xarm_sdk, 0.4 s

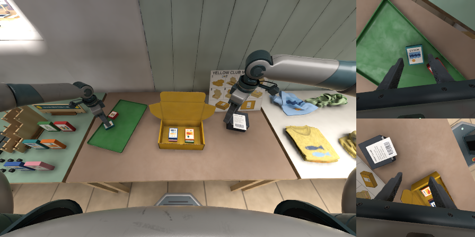R 509 -254 1071, 0 0 -100, -75 67 0, 72. L 612 471 880, 0 0 -100, 80 61 0, 66. Base. Head 0 53. Camera 131 1 1547, 60 0 -80, 0 -100 0
right.set_servo_cartesian([509.5, -253.7, 1070.7, 179.9, -0.1, -131.8])
right.set_gripper_position(480)
left.set_servo_cartesian([611.7, 471.1, 879.6, 179.9, -0.1, 127.3])
left.set_gripper_position(439)
base.move(0.0, 0.0, 0.0)
head.move(0.1, 52.8)

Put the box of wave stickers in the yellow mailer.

right.set_servo_cartesian([509.4, -253.8, 1070.7, 179.9, -0.1, -131.8])
left.set_servo_cartesian([611.8, 471.0, 874.8, 179.9, -0.1, 127.3])
base.move(0.1, 0.0, 0.0)
head.move(0.2, 52.8)
